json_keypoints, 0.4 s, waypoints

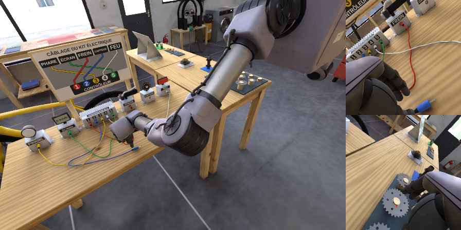R 400 -331 214, 0 2 -100, 100 0 0, 96, tips 15 -12 123, 26 106 124, 5 106 125, -16 106 122, -40 102 103. L 378 567 60, -2 -2 -100, -99 11 2, 22, tips 15 -28 124, 22 -66 125, 5 -65 125, -11 -40 66, -27 -37 59. Base. Camera -214 667 672, 66 -41 -63, -58 -81 -7
{"right": {"points": [400.3, -333.5, 334.2, 341.9, -330.6, 214.4, 457.9, -331.0, 214.0], "thumb": [15.1, -12.2, 123.0], "index": [25.9, 105.5, 124.4], "middle": [5.0, 106.4, 125.3], "ring": [-16.1, 106.3, 121.7], "little": [-39.7, 102.1, 103.2]}, "left": {"points": [379.9, 569.5, 179.6, 356.6, 568.8, 60.0, 398.5, 564.4, 59.3], "thumb": [15.0, -28.4, 124.1], "index": [22.1, -65.5, 125.1], "middle": [5.0, -65.5, 125.2], "ring": [-11.3, -40.3, 66.1], "little": [-27.0, -37.2, 59.0]}, "base": [0.0, 0.0, 0.000]}

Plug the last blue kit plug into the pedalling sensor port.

{"right": {"points": [400.4, -333.1, 334.1, 342.0, -330.1, 214.3, 458.0, -330.5, 213.9], "thumb": [15.0, -12.0, 123.1], "index": [25.9, 105.4, 124.4], "middle": [5.0, 106.3, 125.3], "ring": [-16.1, 106.2, 121.8], "little": [-39.7, 102.0, 103.2]}, "left": {"points": [378.8, 561.3, 132.3, 355.0, 561.7, 12.8, 396.7, 556.5, 11.9], "thumb": [14.4, -27.9, 124.1], "index": [21.9, -65.4, 125.0], "ring": [-11.4, -40.3, 66.2], "little": [-27.4, -37.2, 58.4]}}
